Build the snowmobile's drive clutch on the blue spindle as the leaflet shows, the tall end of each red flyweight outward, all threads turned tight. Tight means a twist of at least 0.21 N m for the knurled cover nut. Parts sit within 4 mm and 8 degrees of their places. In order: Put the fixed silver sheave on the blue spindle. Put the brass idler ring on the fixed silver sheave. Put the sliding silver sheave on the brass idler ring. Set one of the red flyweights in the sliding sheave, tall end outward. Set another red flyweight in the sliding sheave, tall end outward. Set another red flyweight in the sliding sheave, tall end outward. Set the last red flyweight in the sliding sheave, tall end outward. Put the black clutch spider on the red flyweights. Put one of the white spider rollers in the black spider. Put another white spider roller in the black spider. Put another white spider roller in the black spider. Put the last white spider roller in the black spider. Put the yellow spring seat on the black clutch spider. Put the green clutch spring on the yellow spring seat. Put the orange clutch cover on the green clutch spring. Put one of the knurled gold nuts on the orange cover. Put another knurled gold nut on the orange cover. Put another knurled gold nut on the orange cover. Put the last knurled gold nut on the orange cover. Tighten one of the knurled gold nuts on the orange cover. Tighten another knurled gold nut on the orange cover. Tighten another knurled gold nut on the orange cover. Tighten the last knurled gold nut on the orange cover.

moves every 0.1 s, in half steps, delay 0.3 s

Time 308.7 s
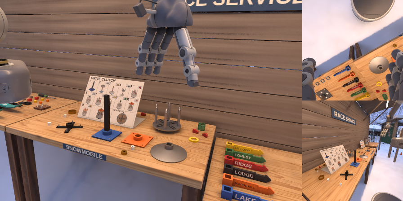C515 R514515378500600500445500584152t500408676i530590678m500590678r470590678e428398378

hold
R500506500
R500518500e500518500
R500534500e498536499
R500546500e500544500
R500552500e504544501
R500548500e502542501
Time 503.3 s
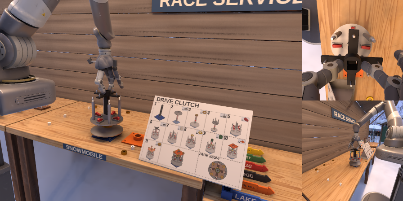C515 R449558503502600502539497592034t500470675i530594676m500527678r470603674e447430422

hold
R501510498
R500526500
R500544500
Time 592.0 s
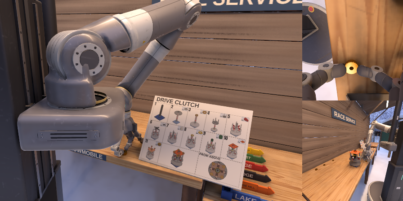C515 R478619456501600502546498589019t500476658i530613667m500518660r470614666e527469427

R476392530500526500500i500492505r500492505
R472390537499530502500i500492505r500495503
R465392543499530502500i500493504r500498501e480450467
R461394548499530502500r500498501e478460477
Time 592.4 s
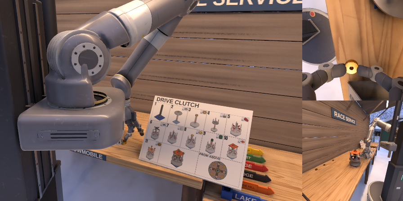C515 R476601460502600502556497583019t500476658i530608670m500518660r470607671e523453419

R459398555500532500500e470464489
R455404560500532500500
R451418563499528502500i500498501r500498501
R453436564499522502500
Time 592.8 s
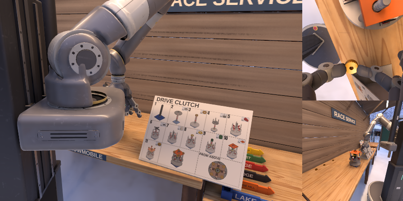C515 R468577469502600502573498568019t500476659i530600674m500518660r470603673e517443413

R463472555
R474500542500502500500i500499500r500498501
R488508521
Ri500498500r500498501
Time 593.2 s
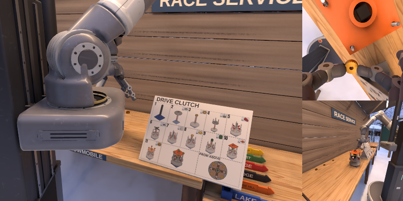C515 R458561483502600501585498553019t500476659i530598675m500518660r470601674e510441418

Ri500497501
hold
R499500502
R499504502
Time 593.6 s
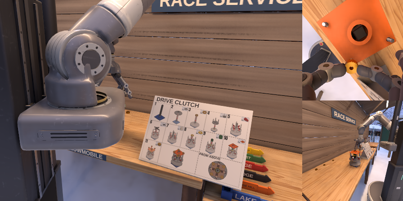C515 R456562487502600501585498553019t500476659i530596676m500518660r470599675e509442421

R500506500
R500508500
R500510500
R500512500e507512509
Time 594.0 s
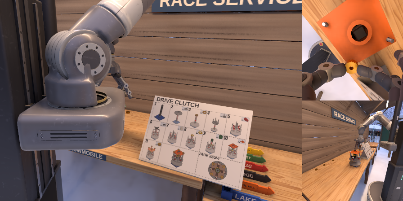C515 R456563487502600501585498553019t500476659i530594676m500518660r470599675e509443421

R501512498e507514509
R501510498e502508507
R498506499e499504504
Re499502502
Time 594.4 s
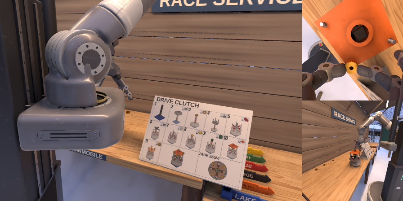C515 R456565487502600501585498553019t500476659i530594676m500518660r470599675e510445423

R500500500
hold
R500502500498500499500
hold
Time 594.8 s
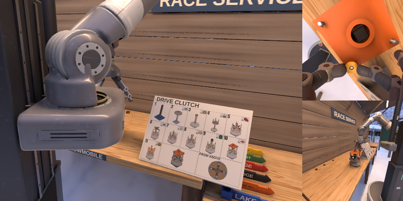C515 R456566487502600501585498553018t500476658i530594676m500518661r470599675e510445423

hold
Rt500505498m500491496r500499500
R500504500t500502499m500497499
R500502500t500499500m500501500r500501500
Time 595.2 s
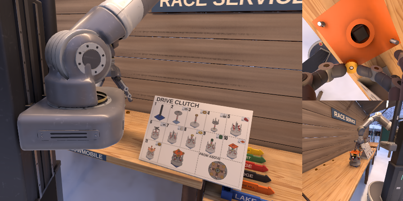C515 R456566487502600500585498553018t500476658i530594676m500518660r470598675e510445424

Rt500498500m500502500r500501500
Rt500496500m500504500
Rt500495500m500505500
Rt500497500i500514492m500505500r500512492
R501496496t500500499i500520489r500519488
R508482484t500501500i500520488r500519487
R520466469500498500500t500501500i500516489r500513490
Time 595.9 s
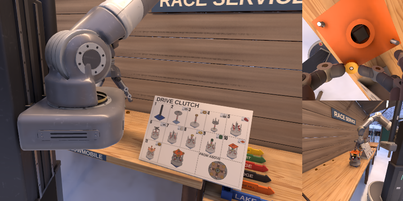C515 R456567487502600500585498553026t500472658i530595676m500522660r470599675e510445424

R545454453498490499500i500511492
R570450442497480497500i500507494
R588450439497478497500i500504497r500503497
R594452434495478496500e487440391
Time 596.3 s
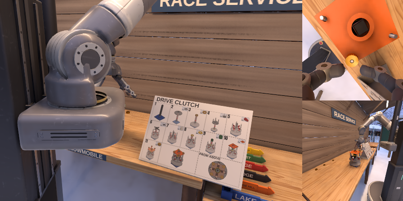C515 R459561482502600500584498554028t500473658i530619662m500524661r470618663e512439414

R597456431495480496500e445426393
R597460433495482496500e419428400
R601464433497482497500e406436414
R606468430497482497500e395446432
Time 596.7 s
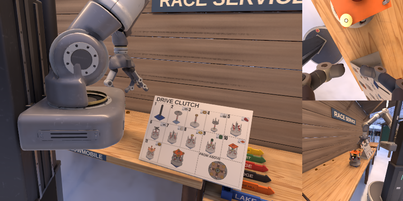C515 R479551468505600499574497567028t500473658i530625657m500524661r470616664e509426390

R609472429495482496500e388458457
R607480428495480496500e392472482
R608486431498478495500e425484490
R608494431498478495500e473494488
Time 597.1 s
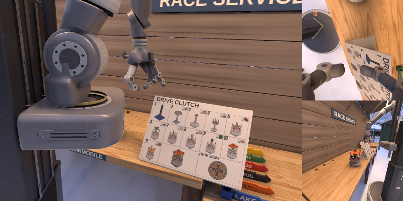C515 R505542451507600498562497578028t500473658i530625657m500524661r470616665e486414375

R602510431498476495500e514502484
R590524439498474493500
R562536459498482495500
R528542481497492497500
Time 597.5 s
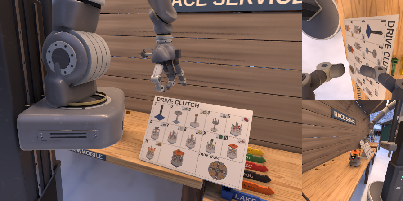C515 R526541438510599499550496587028t500473658i530625657m500524661r470616665e478412372

R508530496499496497500
R499512502
hold
hold
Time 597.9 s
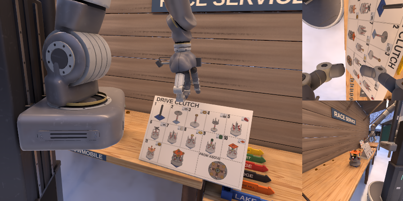C515 R538549430512599499540496592028t500473658i530625657m500524661r470616665e489415368

hold
B497500499
B491500497
B483500495
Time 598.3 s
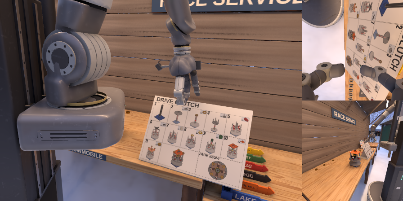C515 R537549430513599499539495592028t500473658i530625657m500524661r470616665e489415369

B476500493
B469500490
B462501488
B456501486
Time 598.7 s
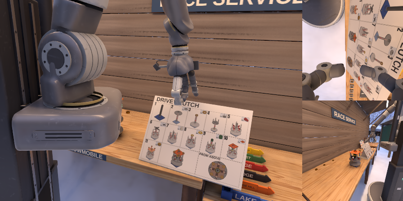C515 R533549429513599499540495592028t500473658i530625657m500524661r470616665e482415368

B450501487
B445501486
B441501485
B438501484
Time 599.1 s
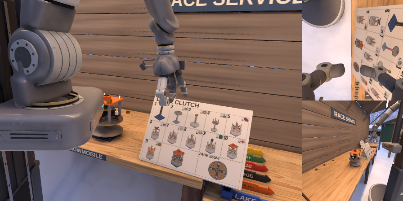C515 R517549424513599499544495590028t500473658i530625657m500524661r470616665e463415364

B434501483
B432501482
B431501481
B430501481
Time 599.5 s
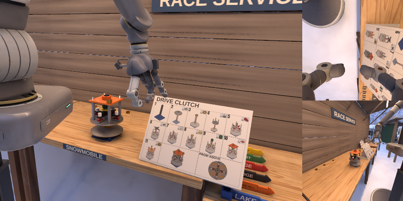C515 R493549418513599498548495588028t500473658i530625657m500524661r470616665e436415361

B430501481
B432501481
B433501482
B436501483
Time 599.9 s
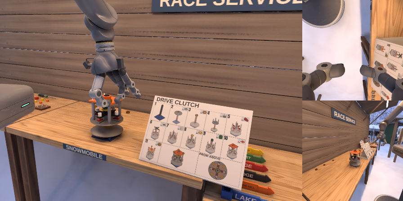C515 R465549413513599498553495585028t500473658i530625657m500524661r470616665e404415360

B440501484
B444501485
B448501486
B454501488
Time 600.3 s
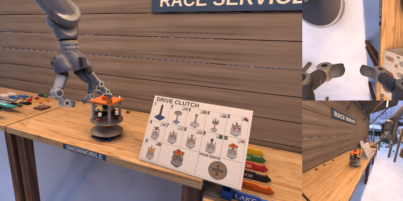C515 R435549409513599497558495581028t500473658i530625657m500524661r470616665e375414360

B461501490
B467501492
B474501494
B481501496
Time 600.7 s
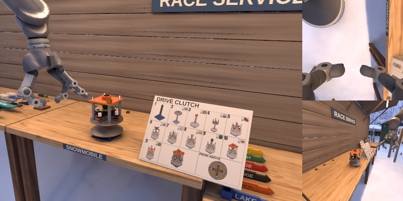C515 R418549408513599496561495579028t500473658i530625657m500524661r470616665e354414361

B488500498
hold
B501500504
B505500510
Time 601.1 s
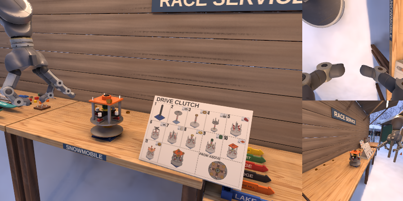C515 R409549408513599496563495578028t500473658i530625657m500524661r470616665e345414361

B508501517
B512501525
R499500502 B515501532
B518501538
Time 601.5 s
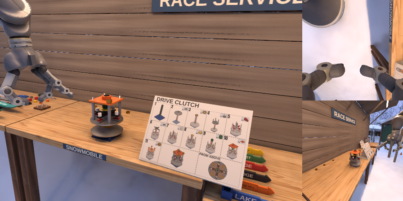C515 R409549410513599496561495579028t500473658i530625657m500524661r470616665e347414363

B521501545
B523501550
B526502556
B528502562
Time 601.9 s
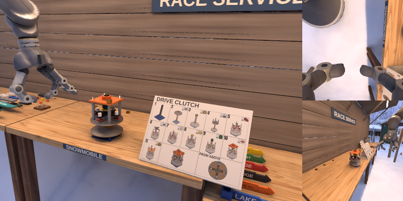C515 R410549421513599498551495586028t500473658i530625657m500524661r470616665e356414367

R499500502 B530502566
B532502569
B534502573
B535503577
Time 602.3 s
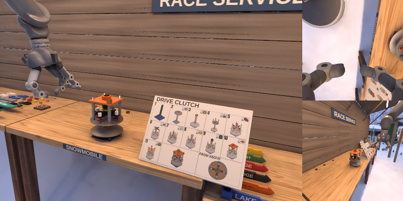C515 R411549439513599500535495594028t500473658i530625657m500524661r470616665e368414376

B535503580
B536503579
B536503579
B536503580
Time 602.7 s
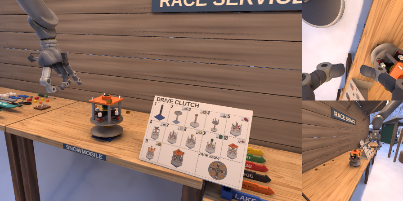C515 R407549462513599503512495599028t500473658i530625657m500524661r470616665e380414391

B536503579
B535503578
B534503575
B533503572
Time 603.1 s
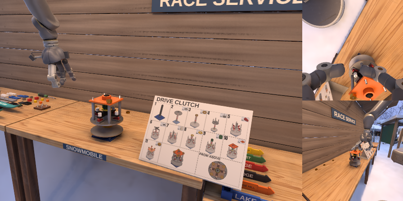C515 R397549484512599506487495599028t500473658i530625657m500524661r470616665e389415409

B531503569
B529503564
B527502559
B525502552
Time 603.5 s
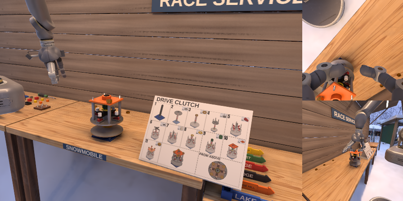C515 R383549502510599509464495593028t500473658i530625657m500524661r470616665e392415426

B522502547
B519502541
B516502535
B513501528
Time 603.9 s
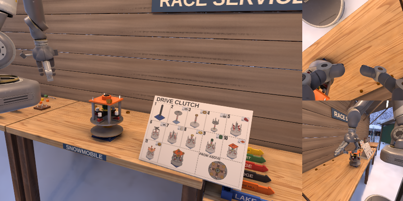C515 R369549514508599510447495585028t500473658i530625657m500524661r470616665e392415440

R502500501 B510501521
B507501515
R503500499 B504501509
hold
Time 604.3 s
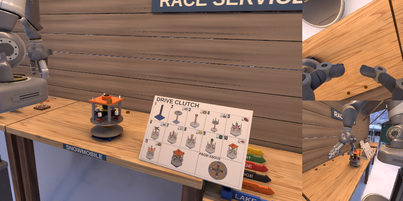C515 R361549519507599511439495579028t500473658i530625657m500524661r470616665e391415448

hold
hold
hold
hold
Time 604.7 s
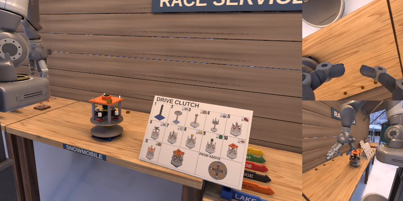C515 R360549520507599511437495578028t500473658i530625657m500524661r470616665e391414449

hold
hold
R507482505t500496500m500504500 B500500500
R517468511500498500500
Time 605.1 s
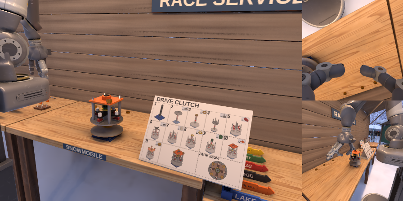C515 R360549520507599511437495578028t500473658i530625657m500524661r470616665e391414449

R547478528501492498500
R578500550503488499500
R600522564503486499500
R607534569503486499500
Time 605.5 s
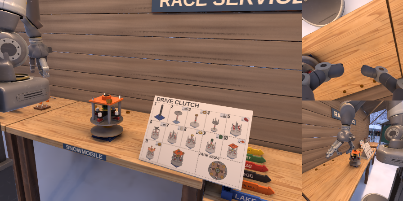C515 R362545522507599512436495576034t500470658i530625657m500528661r470616665e391414446

R606542566503488499500
R606548566503490497500
R605552568503490497500e574550555
R603556567503490497500e574558553
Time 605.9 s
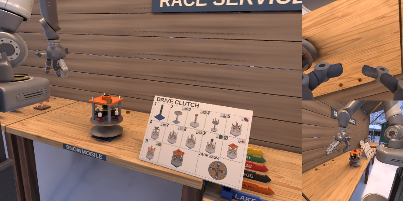C515 R384550536506599514428495569036t500469658i530625657m500528661r470616665e407420456

R601560567503492497500
R597562565503492497500
R595564567504490499500
R595566567504490499500
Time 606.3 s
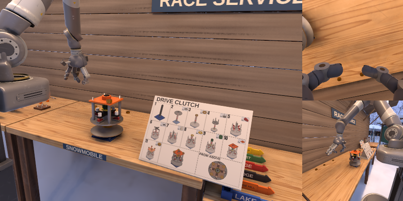C515 R408562551506599515423495564036t500469658i530625657m500528661r470616665e423433468

R596570565503492497500
R593572566503492497500
R588574568505492498500
R589576566505490498500
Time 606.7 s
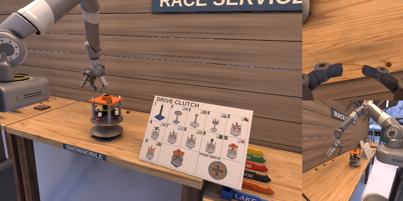C515 R429577566505599517419494558036t500469658i530625657m500528661r470616665e436450479

R587578566505490498500e536610535
R582580568505490498500
R572576565504492499500
R560572562504492499500
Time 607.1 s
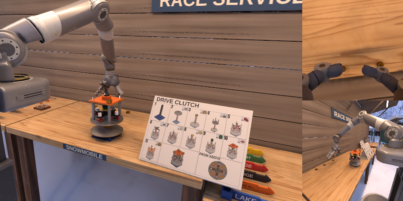C515 R449594580504598518415494552036t500469658i530625657m500528661r470616665e445473487

R544562554503494497500
R528550544
R515528529
hold
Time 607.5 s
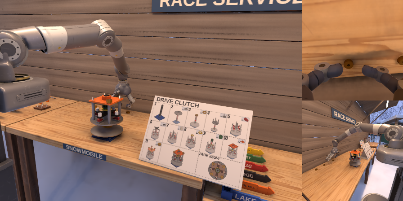C515 R465610594502598520411493546036t500469658i530625657m500528661r470616665e444498496

hold
hold
hold
hold
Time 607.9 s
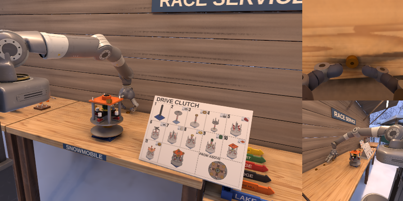C515 R468616598504598521411494546036t500469658i530625657m500528661r470616665e442505498

hold
R497500501
hold
hold
hold
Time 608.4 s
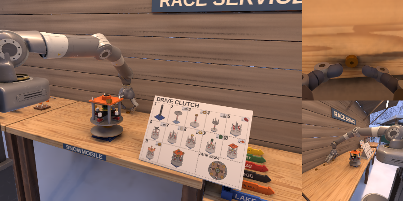C515 R467616599504598521411494546036t500469658i530625657m500528661r470616665e442504498

R501508498t500508500m500494500r500509492
R503516499
R502518501t500506500m500494500
R502514501t500503500m500494500
R500510500m500494500
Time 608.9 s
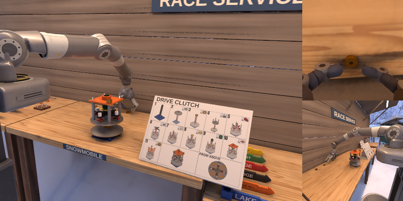C515 R467617598504598521411494546030t500472658i530625657m500526661r470618663e442506499

R498510499t500501500m500494499
Rt500502501m500499499
Rt500503501
hold
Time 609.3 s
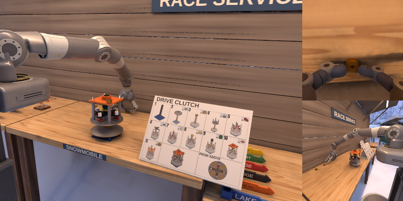C515 R468619599504598521411494546019t500477657i530625657m500519661r470620661e441507499

Rt500503501
Rt500503501m500499500
Rt500503501
Rt500503501m500499499
R494506498t500503501
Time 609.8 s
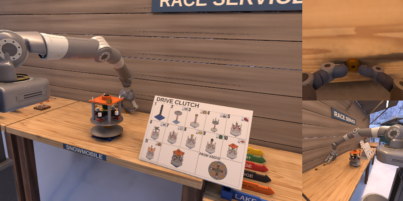C515 R468619598504598521411494546019t500479657i530625657m500521661r470620661e441507499

R486492486t500499500m500496498r500504496
R479470469t500500499i500497503m500493497r500502498
R481440448502502501500t500501499i500494505m500494498r500499500
R480424431502506501500t500499501i500497502m500500501r500502498e533386446
R489416419499514502500t500503501i500503497m500497502r500507494e525384437
